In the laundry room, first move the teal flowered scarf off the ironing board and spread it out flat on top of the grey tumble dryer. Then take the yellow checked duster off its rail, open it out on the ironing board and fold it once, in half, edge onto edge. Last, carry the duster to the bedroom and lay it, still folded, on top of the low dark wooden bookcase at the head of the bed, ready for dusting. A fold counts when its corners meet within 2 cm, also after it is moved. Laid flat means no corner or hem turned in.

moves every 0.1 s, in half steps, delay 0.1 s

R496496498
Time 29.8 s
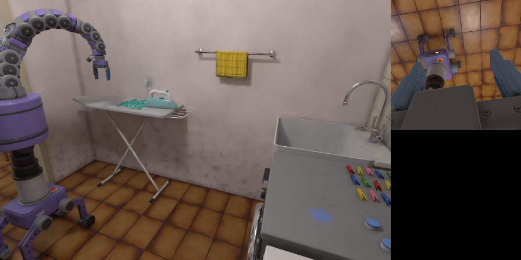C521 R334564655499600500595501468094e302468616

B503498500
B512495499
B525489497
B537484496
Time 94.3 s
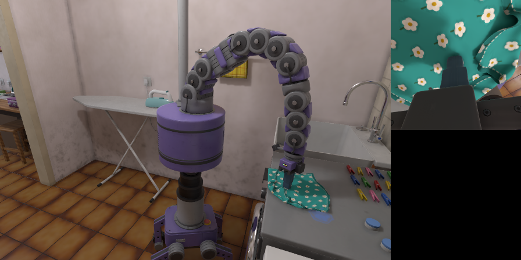C521 R597635438498600499421498438000e586513449

R494500499500500500513
R489500495
R487500492500500500527
R487500492
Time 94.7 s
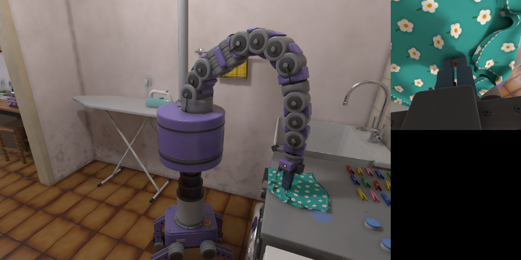C521 R596635437498600499421498438013e585513448

R487498492500500500522
R486500491
R486500491498500501518
R486500491
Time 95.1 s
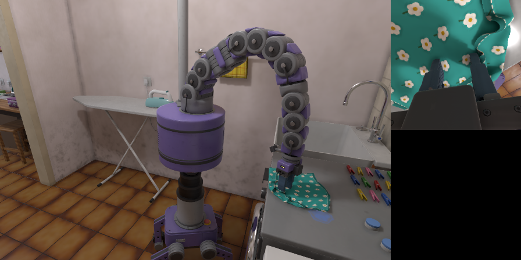C521 R593635435498600499421498438044e583513446

R486500491500500500519
R486500491
R486498491498500501519
R487498492
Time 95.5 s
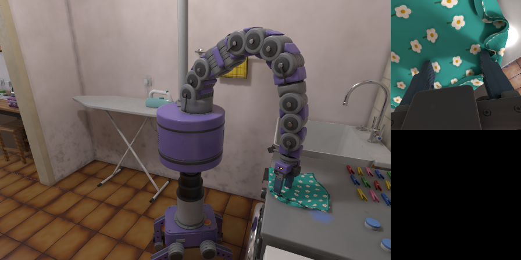C521 R591635433498600499421498438071e580513444

R486500491497500500518
R486500491
R490500493
R493498498
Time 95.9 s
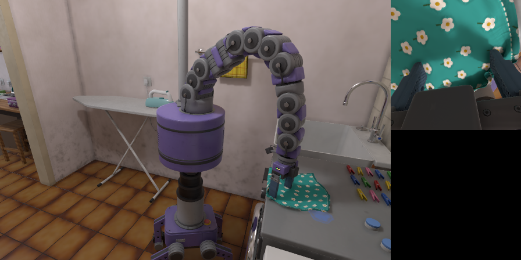C521 R588635431499600499421498439094e578513442

hold
hold
hold
R490498493
R479494485
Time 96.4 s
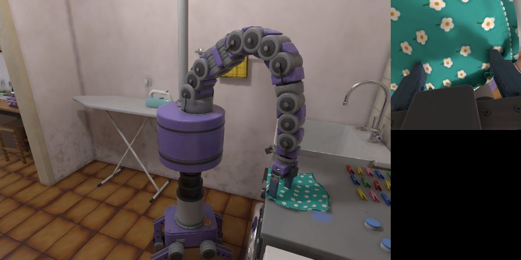C521 R588635431498600498421498439094e578513442

R469484478
R466468478
R473438487501498502500
R484412502501494502500
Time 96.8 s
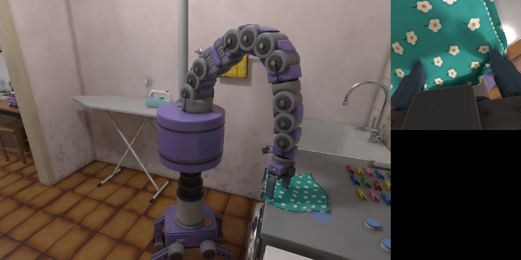C521 R583632427498600498421498438094e572510439

R488400521501486502500
R486402538502480503500
R486402542502476503500
R488402541502474503500
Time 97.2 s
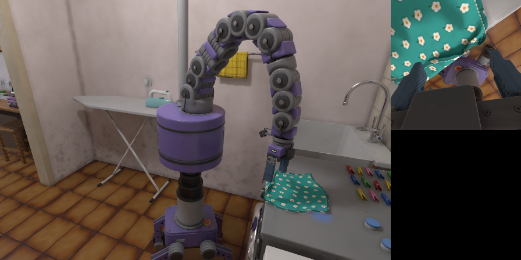C521 R580612430497600499427497431094e566492445

R486402545505474504500
R486402545505474504500
R486404545504476505500
R486404545504476505500
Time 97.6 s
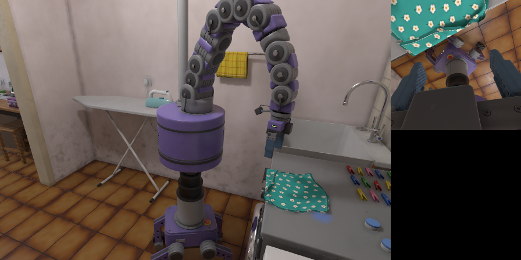C521 R577592438496600500442498419094e557475455

R486402545505474504500
R486402545504474502500
R486402542502474503500
R486404545504476505500
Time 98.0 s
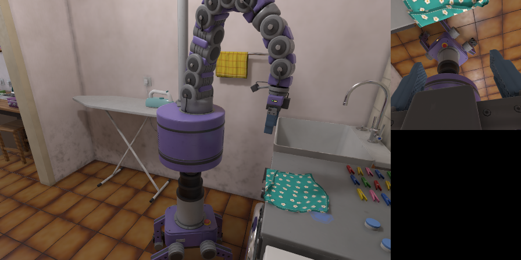C521 R575571447494600501458498409094e547460467

R488410541505478504500
R487420537504480502500
R490442527502484503500
R494464519502490503500
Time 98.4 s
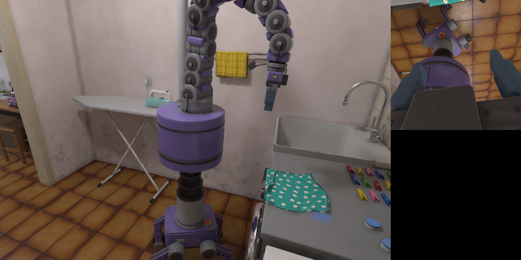C521 R572553455492600501473499404094e538450476

R497482510
hold
hold
hold
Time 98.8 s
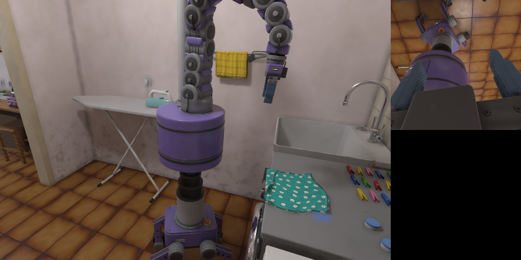C521 R571548458491600502478500403094e536448478

R501504502500494500500
R506514501502488499490
R512530499502480499500
R515544497500474497484
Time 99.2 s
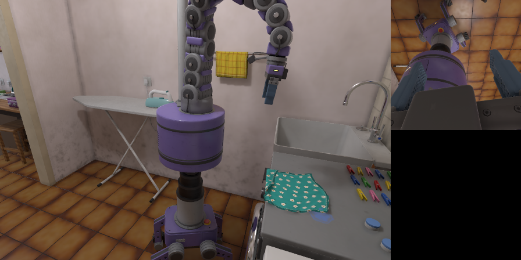C521 R572550458491600502482500402090e537449477

R518554494500468497500
R518560494502464499489
R522562496502462499500
R520560497500462497490
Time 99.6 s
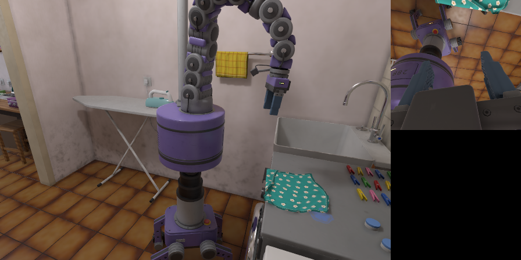C521 R577562456492600501505502400065e543456471

R519560499502462496500
R519560496502462496490
R521560495500462497500
R522560496500462497490
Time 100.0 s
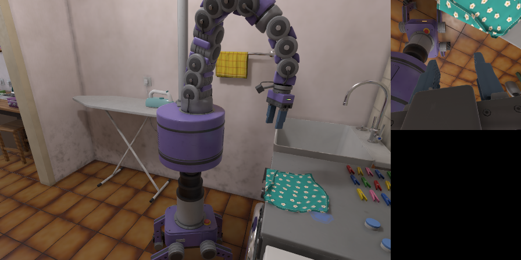C521 R582576455493600501533503406047e551465465

R520560497500462497500
R519560496502462496490
R521560495502462496500
R522560496500462497490
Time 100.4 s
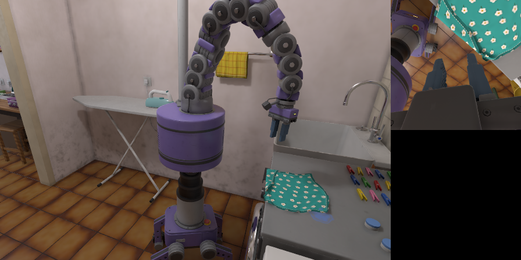C521 R587589454494600501558504419028e559475460

R523560498500462497500
R520560497500462497490
R519560496500462497500
R518560497502462496490
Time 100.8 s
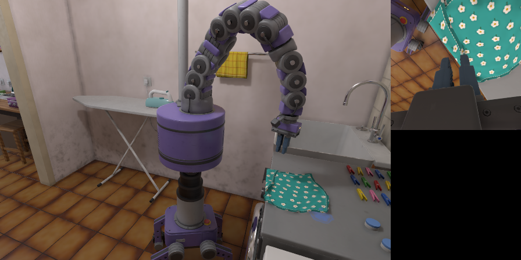C521 R592603453496600501579504438010e567486455

R518556497502464496500
R515554497500470497500
R510556500499480498500
R507556500
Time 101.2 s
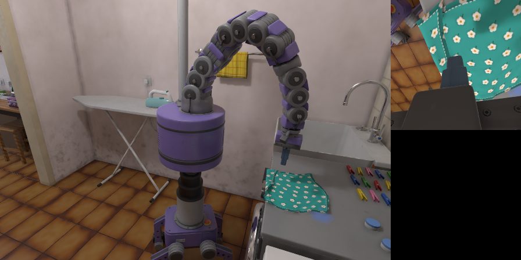C521 R596616452497600502592503461000e573498452

R503558500
R498558501
R497546502
R497534502
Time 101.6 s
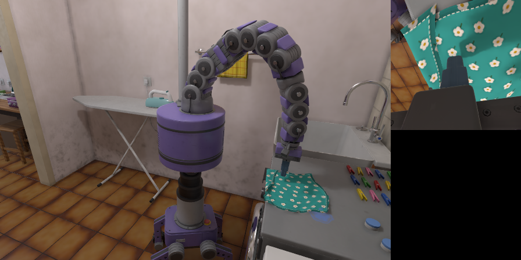C521 R597630451497600501593503464000e580509451

R498514501
R497502502
R497496502
hold
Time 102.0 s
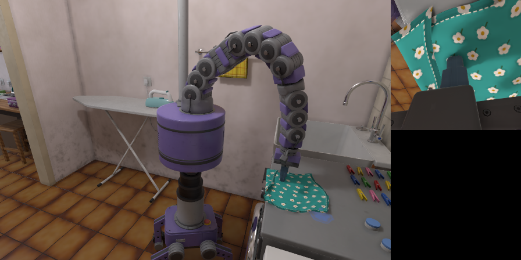C521 R597635451498600501593503464000e582513451

hold
R497498502
hold
R498500501
R498500501500500500513
R494498505
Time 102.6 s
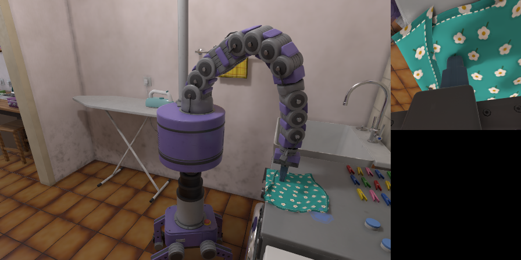C521 R597635451498600501593502464000e582513451

R489500505500500500524
R488500504
R491498504500500500520
R491498504
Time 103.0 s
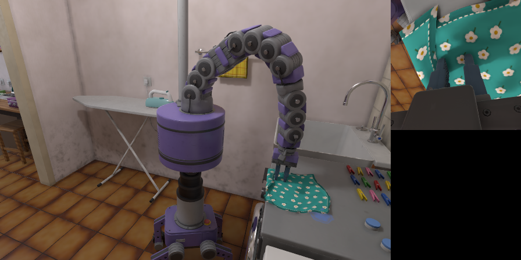C521 R595635452498600501593503464027e581513451

R490500503500500500518
R490500503
R491498504500500500518
R491498504
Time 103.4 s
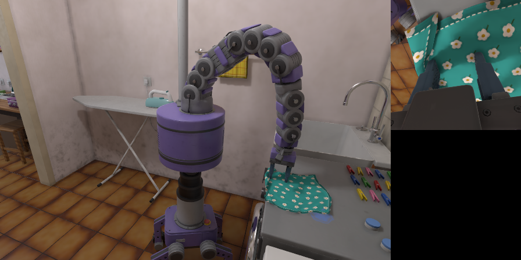C521 R593635453498600501593503464053e581513451

R488498504500500500519
R486498505
R488498507500500500519
R488498507
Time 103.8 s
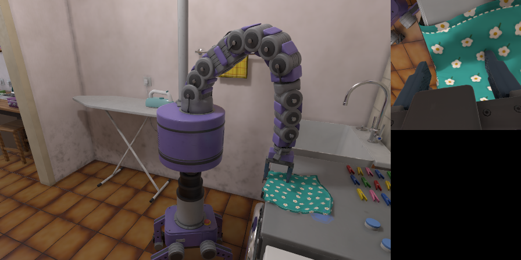C521 R591635454498600501593502464081e581512452

R489500505
R494498502
hold
hold
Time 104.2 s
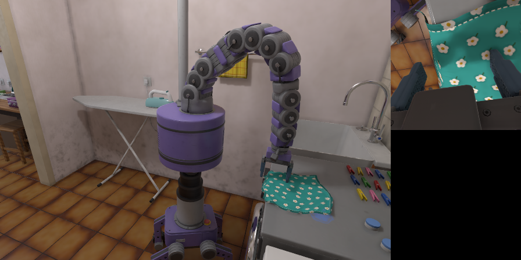C521 R589635454498600501593502464094e581512453

hold
R497486502
R497472502
R500450503
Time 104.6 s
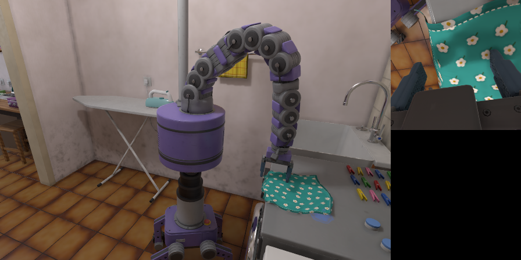C521 R589634454498600501593502464094e580511452

R507438502500502500480
R526450501500514500500
R549472499500528500466
R560492498500532500500
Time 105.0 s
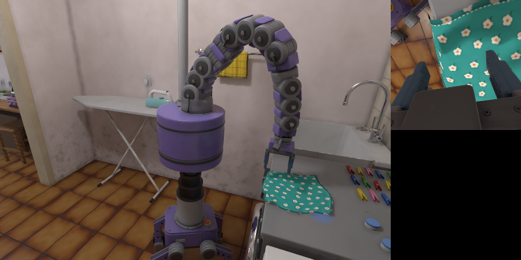C521 R592623454499600501592502460079e576502453

R568498497499534498464
R570498493499534498500
R572498497499534498462
R574498496498534497500
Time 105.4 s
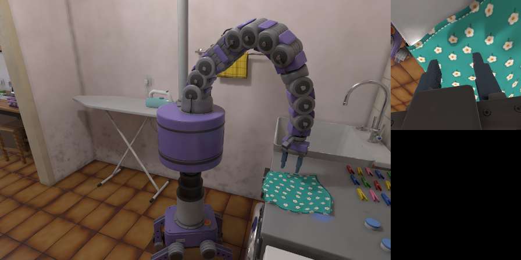C521 R606623453498600501579502439043e583504455

R569500496499534498466
R559506496499530498500
R548514497496524498500
R527534500499514498500
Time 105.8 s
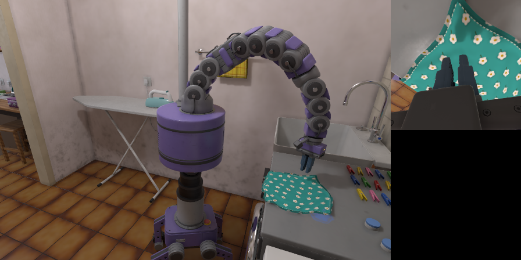C521 R622624452499600501561501421007e592509459

R513548501499506498500
R503542500
R500528503
R496512501
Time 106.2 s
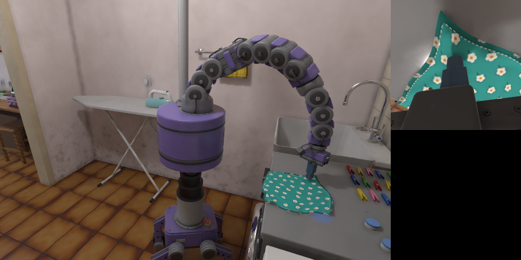C521 R626632451500600500556501417000e597517461

R496502501
hold
hold
hold
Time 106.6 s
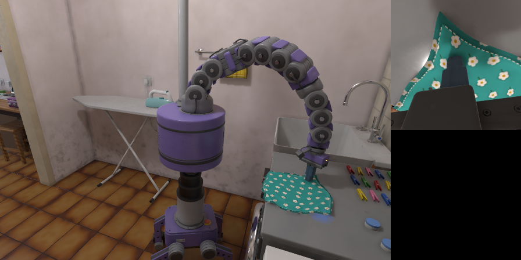C521 R626634451500600500556500417000e597519461

hold
R497498502
R498500501
R498500501
hold
R500498503
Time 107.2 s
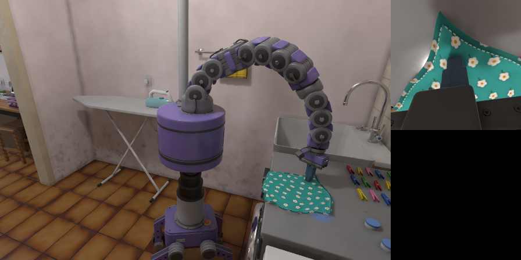C521 R626635451500600500556500417000e597519462

R506500508
R517498513500502500500
R530498520500504500500
R542498526500504500500
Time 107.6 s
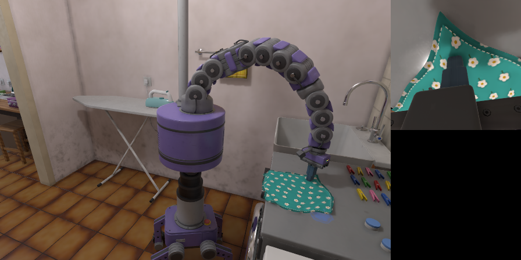C521 R628635453500600500555500417000e599520463

R547498530499504498500
R548498532499504498500
R547498530500506500500
R547500530500506500500
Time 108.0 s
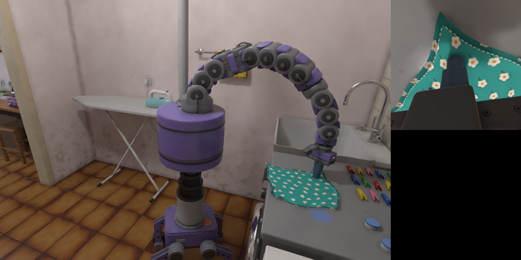C521 R639635459500600500552500415000e606522471

R545500531
R546498528500504497500
R534498522
R519500516500502500500
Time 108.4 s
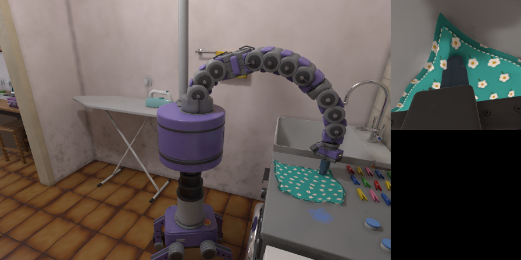C521 R648635465500600500550500413000e612525479

R510500510499502498500
hold
hold
R499500498500500500500
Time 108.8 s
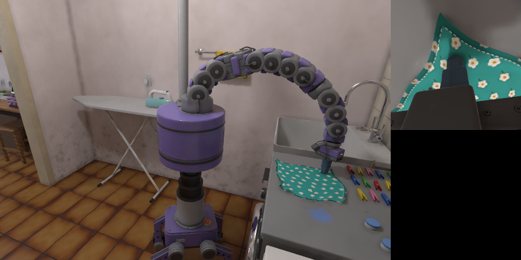C521 R650635466500600500549500413000e614526481

hold
hold
R498486501
R497470500
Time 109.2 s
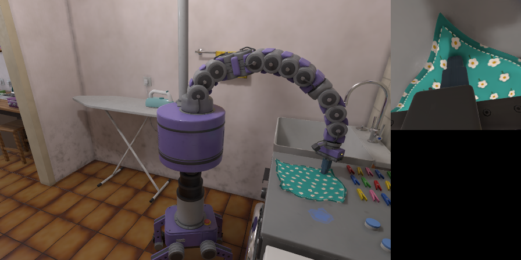C521 R650635466500600500549500413000e614526481

R494442499
R488418501500502500510
R471404504500510500500
R452404508500518503518
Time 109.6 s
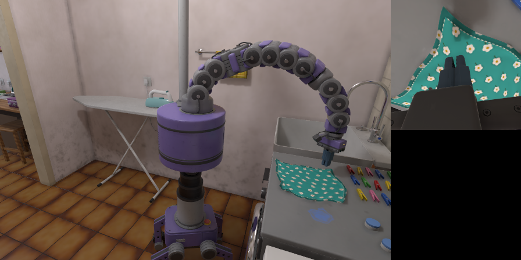C521 R649622466500600500548500412008e611516480

R438406511500522503500
R431412514501524504515
R428414513501526504500
R429412512501524504515
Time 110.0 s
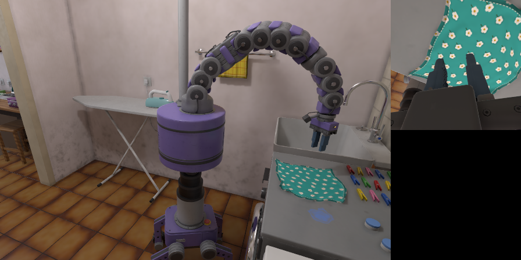C521 R636603469499600500532500405034e600497477

R428412513501524504500
R428412513499526506515
R426414514499526506500
R429412515501526504515
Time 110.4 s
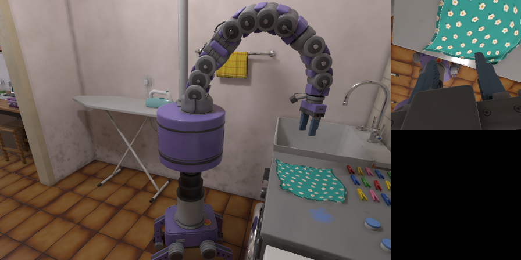C521 R622585471497600499515500401057e586479477

R425414516501524504500
R428414513501524504515
R429414515501526504500
R427416516502526506514
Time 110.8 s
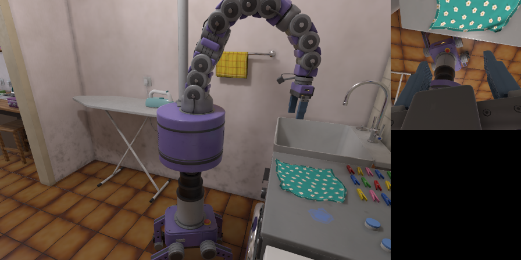C521 R607567474495600500496500400081e569464479

R433418514501522504500
R441426511501520504505
R454446509501516504500
R472466506500510503500
